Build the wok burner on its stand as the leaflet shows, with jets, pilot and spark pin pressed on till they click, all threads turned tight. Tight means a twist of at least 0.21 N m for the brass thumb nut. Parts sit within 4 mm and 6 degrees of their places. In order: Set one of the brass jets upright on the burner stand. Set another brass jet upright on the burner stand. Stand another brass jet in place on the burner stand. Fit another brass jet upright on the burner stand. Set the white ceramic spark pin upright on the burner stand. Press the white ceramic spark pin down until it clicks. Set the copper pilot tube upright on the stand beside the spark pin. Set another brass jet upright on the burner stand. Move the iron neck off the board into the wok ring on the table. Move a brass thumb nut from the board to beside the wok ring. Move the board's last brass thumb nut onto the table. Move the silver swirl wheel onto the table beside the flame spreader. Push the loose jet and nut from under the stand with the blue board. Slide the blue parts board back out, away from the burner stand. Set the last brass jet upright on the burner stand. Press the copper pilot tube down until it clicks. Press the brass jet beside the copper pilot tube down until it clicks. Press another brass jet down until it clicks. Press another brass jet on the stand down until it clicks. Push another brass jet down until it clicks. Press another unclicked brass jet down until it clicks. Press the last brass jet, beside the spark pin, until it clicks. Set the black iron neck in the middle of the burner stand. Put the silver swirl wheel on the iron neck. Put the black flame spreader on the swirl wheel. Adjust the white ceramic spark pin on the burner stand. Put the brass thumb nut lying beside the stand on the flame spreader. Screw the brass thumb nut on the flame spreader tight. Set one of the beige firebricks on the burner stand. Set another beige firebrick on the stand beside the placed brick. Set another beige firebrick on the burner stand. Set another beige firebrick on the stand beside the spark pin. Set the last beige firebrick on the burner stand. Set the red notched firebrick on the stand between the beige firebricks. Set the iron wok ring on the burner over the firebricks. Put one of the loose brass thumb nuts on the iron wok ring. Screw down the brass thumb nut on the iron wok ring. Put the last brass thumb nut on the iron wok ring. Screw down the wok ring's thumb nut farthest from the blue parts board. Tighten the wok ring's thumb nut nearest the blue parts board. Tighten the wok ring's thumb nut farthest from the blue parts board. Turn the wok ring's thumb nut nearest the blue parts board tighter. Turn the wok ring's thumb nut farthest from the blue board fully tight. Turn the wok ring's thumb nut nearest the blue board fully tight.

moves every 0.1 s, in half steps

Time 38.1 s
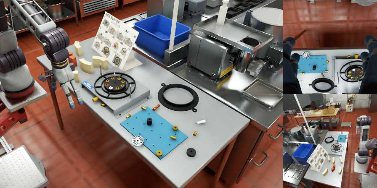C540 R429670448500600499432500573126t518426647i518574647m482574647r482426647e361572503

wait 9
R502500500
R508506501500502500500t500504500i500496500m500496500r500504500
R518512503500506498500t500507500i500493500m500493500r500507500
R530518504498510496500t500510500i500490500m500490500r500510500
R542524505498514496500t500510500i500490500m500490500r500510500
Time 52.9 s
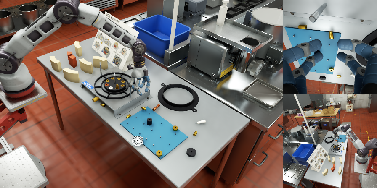C540 R508719519509597479565510575025t518479631i518521630m482522647r482478647e422610526

R502614498
R500582494
R499552492
R500524496
hold
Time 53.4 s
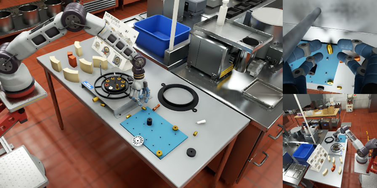C540 R508739518510597478565510575025t518479631i518521630m482522647r482478647e428619527

R500500500
hold
Rm500496501r500504501
hold
hold
Rm500496501r500504501
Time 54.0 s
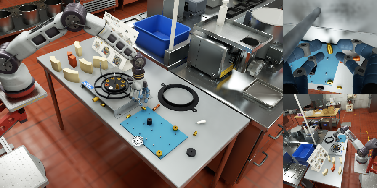C540 R508739518510597478565510575025t518479631i518521630m482519648r482481648e428619527

Rm500495500r500505500
Rm500495500r500505500
Rm500494499r500506499
Rm500494499r500506499
Rm500494499r500506499
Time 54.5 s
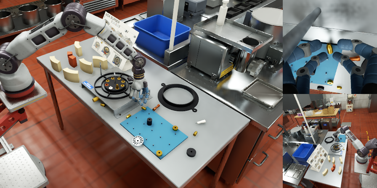C540 R508739518510597478565510575026t518479631i518521630m482512648r482488648e428619527

hold
hold
R502500496507498508500
R503502492515496517500
R507502483530492528500
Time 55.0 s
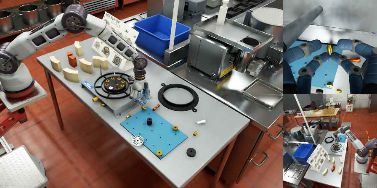C540 R508739517505598483563510577025t518479631i518521630m482508647r482492647e430621525

R509502481541488535500
R511504483544488533500
R507510489538490527500
R503516492523494516500
R500520494
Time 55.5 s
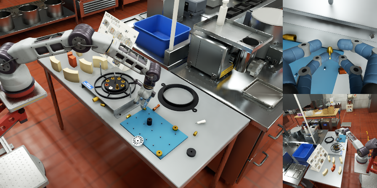C540 R509741514479597513555500584025t518479631i518521630m482508647r482492647e438640513

R493512490
R489504485
R489504483m500498499
R489504483m500497499r500501499
R491502487m500496498
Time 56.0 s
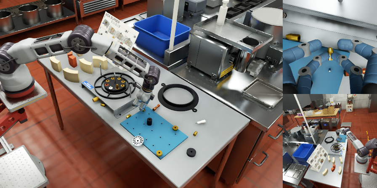C540 R507742511480597514555499584025t518479631i518521630m482509647r482492647e437639510

R493502490m500495498
R496502494m500494498r500502499
Rr500503499
hold
hold
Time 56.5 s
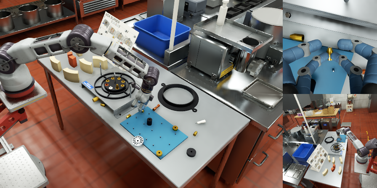C540 R506742509479597514555500584025t518479631i518521630m482508647r482491647e437638510

Rm500504499r500496499
hold
hold
Rm500504500r500496500
Rm500505500r500495500
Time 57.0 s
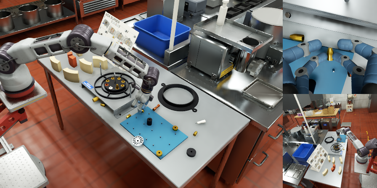C540 R506742509479597514555500584026t518479631i518521630m482513646r482486646e437638510

Rm500505500r500494500
Rm500506501r500494501
Rm500507501r500494501
Rm500506501
hold
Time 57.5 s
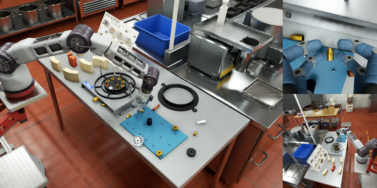C540 R506742509479597514555500584026t518479631i518521630m482521646r482478647e437638510

hold
R500494500496500496500r500499500
R498488502493500490500m500501500
R494488504486500479500
R490494505478500469500
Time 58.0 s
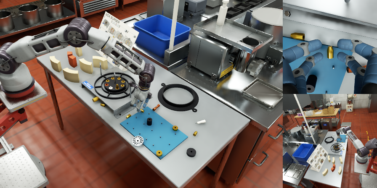C540 R506741509490599506555500584025t518479631i518521630m482523647r482477647e434631512

R488494507471500462500
R488496507471500460500
R490496507478500465500
R494498506486500475500
R498498504493500488500
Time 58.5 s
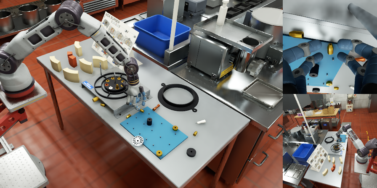C540 R504740511519597488555500584025t518479631i518521630m482523647r482477647e425614519

hold
hold
R500500500500500500500
R500504500
R502516498
R504528498500502500500
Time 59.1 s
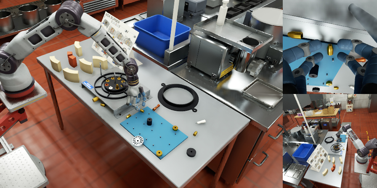C540 R505742510519597487555500584025t518479631i518521630m482523647r482477647e425614520

R506532498
R506528498500502498500
R504516496
R500504498
hold
hold
